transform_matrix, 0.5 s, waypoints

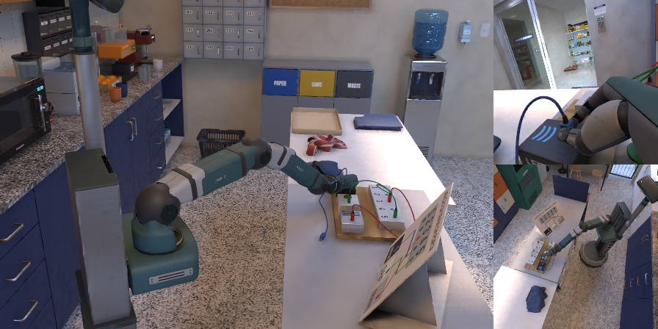R 863 299 72, 47 70 -54, 88 -44 20, 0, tips 21 37 124, 16 57 125, 6 46 62. Base. Camera -195 -1120 855, 38 84 -38, 91 -41 1
matrix: 0.100 0.877 0.471 0.863 0.566 -0.439 0.697 0.299 0.818 0.196 -0.540 0.072; gripper: 0.000; thumb: 0.021 0.037 0.124; index: 0.016 0.057 0.125; middle: 0.006 0.046 0.062
base: 0.000 0.000 0.000

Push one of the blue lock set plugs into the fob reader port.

matrix: 0.113 0.880 0.462 0.863 0.572 -0.437 0.694 0.299 0.813 0.186 -0.552 0.065; gripper: 0.001; thumb: 0.020 0.070 0.107; index: 0.023 0.025 0.107
